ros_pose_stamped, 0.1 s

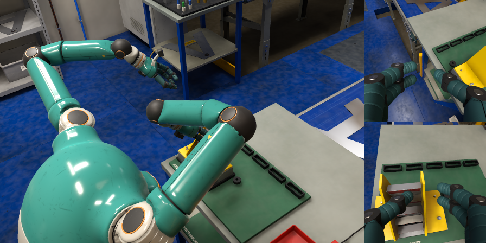R 437 46 185, 68 -16 -71, -10 -99 12, 36, tips 0 -27 145, 12 26 147, -12 26 147. L 466 316 252, 62 -34 -71, -48 -88 -1, 25, tips 0 22 145, 12 -21 147, -12 -21 146. Base. Camera -90 -722 1038, 37 67 -64, 84 -54 -8
right_pose: {position: {x: 0.4370, y: 0.0459, z: 0.1855}, orientation: {x: 0.925, y: -0.023, z: 0.371, w: 0.075}}
right_gripper: {position: 0.0355}
right_thumb: {thumb_x: 0.0000, thumb_y: -0.0269, thumb_z: 0.1451}
right_index: {index_x: 0.0115, index_y: 0.0256, index_z: 0.1468}
right_middle: {middle_x: -0.0115, middle_y: 0.0260, middle_z: 0.1468}
left_pose: {position: {x: 0.4658, y: 0.3161, z: 0.2518}, orientation: {x: 0.895, y: -0.229, z: 0.372, w: 0.092}}
left_gripper: {position: 0.0254}
left_thumb: {thumb_x: 0.0000, thumb_y: 0.0217, thumb_z: 0.1453}
left_index: {index_x: 0.0115, index_y: -0.0207, index_z: 0.1466}
left_middle: {middle_x: -0.0115, middle_y: -0.0209, middle_z: 0.1463}
base: {forward: 0.0000, left: 0.0000, turn_left: 0.000}

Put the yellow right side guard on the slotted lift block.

right_pose: {position: {x: 0.4384, y: 0.0342, z: 0.2014}, orientation: {x: 0.936, y: -0.078, z: 0.334, w: 0.084}}
right_gripper: {position: 0.0357}
right_thumb: {thumb_x: 0.0000, thumb_y: -0.0275, thumb_z: 0.1454}
right_index: {index_x: 0.0115, index_y: 0.0258, index_z: 0.1468}
right_middle: {middle_x: -0.0115, middle_y: 0.0266, middle_z: 0.1470}
left_pose: {position: {x: 0.4658, y: 0.3160, z: 0.2516}, orientation: {x: 0.895, y: -0.229, z: 0.372, w: 0.092}}
left_gripper: {position: 0.0261}
left_thumb: {thumb_x: 0.0000, thumb_y: 0.0217, thumb_z: 0.1448}
left_index: {index_x: 0.0115, index_y: -0.0213, index_z: 0.1463}
left_middle: {middle_x: -0.0115, middle_y: -0.0217, middle_z: 0.1461}
base: {forward: -0.0001, left: 0.0000, turn_left: 0.000}
